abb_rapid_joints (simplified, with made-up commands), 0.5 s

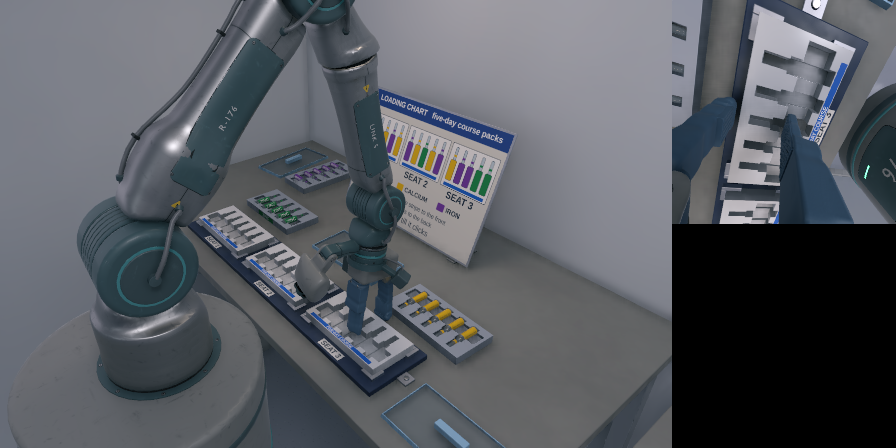R joints 12 35 132 -4 22 -91, 374 -77 36, -16 1 -99, -98 13 16, 56. Torso joints 252. Base. Camera -200 -585 718, 61 60 -52, 70 -72 -1
MoveAbsJ [11.7,34.8,132.1,-3.5,21.9,-90.8], v10, fine, tool0;
g_MoveTo 56.3;
Set_torso [252.0];
Set_base [0.0,0.0,0.0];

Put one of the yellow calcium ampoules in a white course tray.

MoveAbsJ [9.3,30.9,130.4,-10.3,27.7,-90.5], v80, fine, tool0;
g_MoveTo 16.3;
Set_base [0.0,-0.1,0.0];
